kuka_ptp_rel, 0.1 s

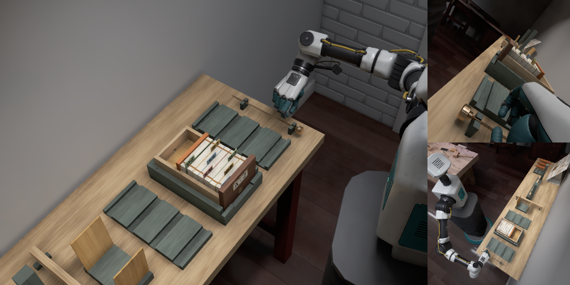R joints 6 59 78 113 -84 -86, 372 -425 912, 7 30 -95, 30 90 31, 7, tips 17 31 106, 18 62 107, 6 43 74, -10 40 67, -22 39 60. Torso joints 416. Base. Camera 162 649 2123, 25 -58 -78, -94 -34 -6

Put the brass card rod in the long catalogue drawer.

PTP_REL {A1 0.53, A2 -1.60, A3 -1.03, A4 -1.59, A5 -0.25, A6 -0.69}
GRIP(6.6)
